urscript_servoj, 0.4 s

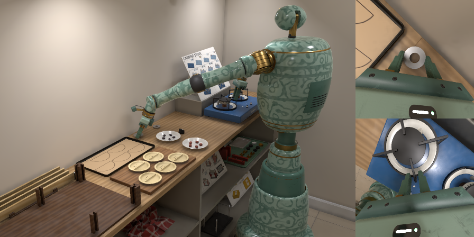R joints 55 15 -68 104 88 -112 46, 406 17 974, 11 23 -97, 91 -41 0, 20. L joints 60 62 -86 43 93 -47 53, 471 691 876, 27 32 -91, 77 -64 0, 53. Torso joints 416. Base. Camera -1162 1623 1706, 75 -55 -37, -59 -81 0
servoj([0.9585, 0.2694, -1.1833, 1.8087, 1.5438, -1.9466, 0.7961]) # right
rq_move(210) # right
servoj([1.0439, 1.0761, -1.4934, 0.7472, 1.6203, -0.8183, 0.9213]) # left
rq_move(132) # left
set_torso([0.416])
set_base([0.000, 0.000, 0.0000])

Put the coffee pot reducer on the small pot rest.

servoj([1.0296, 0.3511, -1.1640, 1.8763, 1.6764, -2.0024, 0.8503]) # right
rq_move(117) # right
servoj([1.1324, 1.2019, -1.4827, 0.9543, 1.5684, -0.9542, 1.0514]) # left
rq_move(155) # left
set_base([0.000, 0.000, 0.0001])
